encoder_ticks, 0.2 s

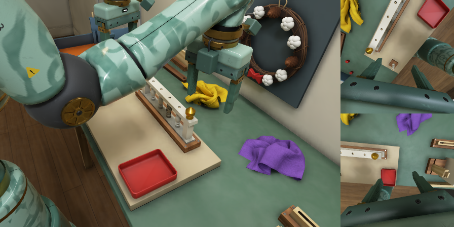R joints 20 -4 6 95 111 152 104, 430 -254 266, 0 -1 -100, 12 -99 1, 80. L joints 44 12 -61 85 85 -122 18, 419 51 263, 0 0 -100, -99 -16 0, 81. Torso joints 644. Base. Camera 73 -492 561, 55 54 -63, 73 -68 5
2279,2007,2112,3124,3308,3772,3228,80,2547,2184,1359,3015,3017,660,2257,81,644,0,0,2048

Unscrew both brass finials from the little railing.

2311,2011,2067,3107,3284,3826,3204,72,2585,2181,1367,2969,3038,664,1921,75,644,0,0,2048
